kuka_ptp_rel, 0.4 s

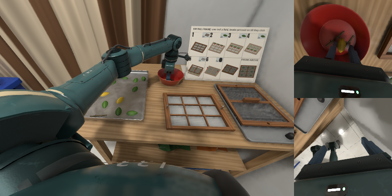R joints -27 125 24 106 118 -75 28, 418 -360 129, 0 0 -100, 0 -100 0, 110. L joints 85 20 -80 41 79 -89 -51, 646 233 26, 5 1 -100, -95 -32 -5, 36. Torso joints 277. Base. Head 32 44. Camera 99 43 409, 61 38 -70, 53 -85 0

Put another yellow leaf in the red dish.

R: PTP_REL {A1 0.05, A2 0.05, A3 0.01, A4 0.11, A5 -0.01, A6 0.01, A7 0.13}
L: PTP_REL {A1 3.53, A2 5.37, A3 -0.43, A4 8.81, A5 2.88, A6 -4.19, A7 7.82}
